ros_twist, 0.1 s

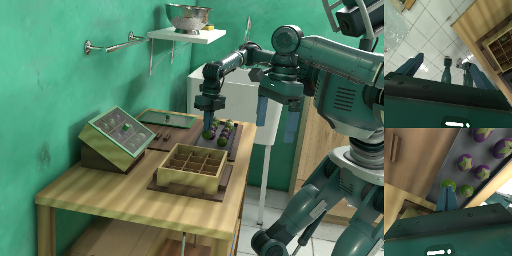R 360 -360 842, 0 0 -100, -98 -19 0, 2. L 476 223 1030, 0 0 -100, 0 -100 0, 110. Base. Camera 1053 1034 1318, -39 -87 -30, -92 38 9

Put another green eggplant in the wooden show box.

right_twist: {linear: {x: 0.069, y: 0.185, z: 0.072}, angular: {x: 0.00, y: 0.00, z: 0.00}}
right_gripper: {position: 0.000}
left_twist: {linear: {x: 0.000, y: 0.000, z: 0.000}, angular: {x: 0.00, y: 0.00, z: 0.00}}
left_gripper: {position: 0.110}
cmd_vel: {linear: {x: 0.000, y: 0.000}, angular: {z: 0.00}}
